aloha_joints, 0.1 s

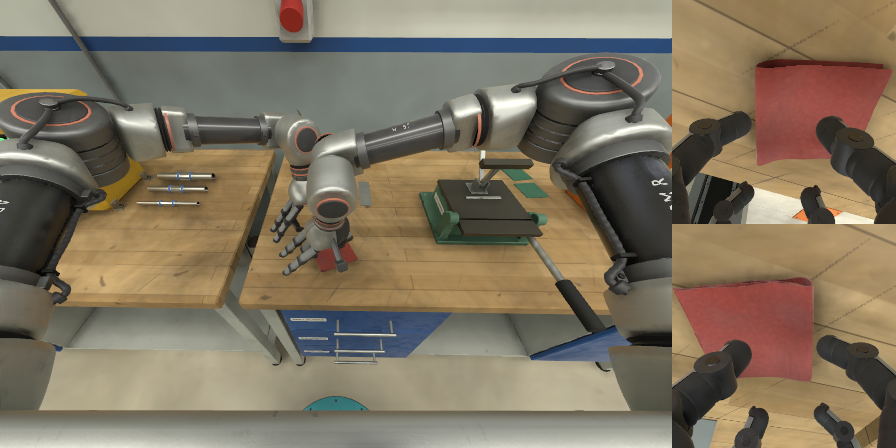R joints 106 12 -107 105 -91 69 161, 446 26 70, 20 8 -98, -39 92 0, 40, tips 0 -30 145, 23 103 129, 0 28 147, -23 98 133. L joints 100 21 -110 82 -66 78 -13, 527 60 69, -19 -8 -98, 38 -92 0, 40, tips 0 29 145, 23 -103 129, 0 -28 146, -23 -103 129. Torso joints 672. Base. Head 0 48. Camera 128 1 520, 67 0 -74, 0 -100 0
[1.747, 0.372, -1.923, 1.431, -1.154, 1.354, -0.226, 0.31, 0.000, 0.029, 0.145, 0.023, -0.103, 0.129, 0.000, -0.028, 0.146, -0.023, -0.103, 0.129, 1.844, 0.205, -1.868, 1.836, -1.581, 1.199, 2.804, 0.32, 0.000, -0.030, 0.145, 0.023, 0.103, 0.129, 0.000, 0.028, 0.147, -0.023, 0.098, 0.133, 0.672, 0.000, 0.000, 0.000, 0.001, 0.839]

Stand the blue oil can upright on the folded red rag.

[1.748, 0.345, -1.915, 1.394, -1.144, 1.364, -0.232, 0.32, 0.000, 0.030, 0.145, 0.023, -0.102, 0.129, 0.000, -0.028, 0.146, -0.023, -0.102, 0.129, 1.851, 0.231, -1.868, 1.848, -1.573, 1.207, 2.786, 0.32, 0.000, -0.030, 0.145, 0.023, 0.103, 0.129, 0.000, 0.028, 0.147, -0.023, 0.102, 0.129, 0.672, 0.000, 0.000, 0.000, -0.001, 0.839]
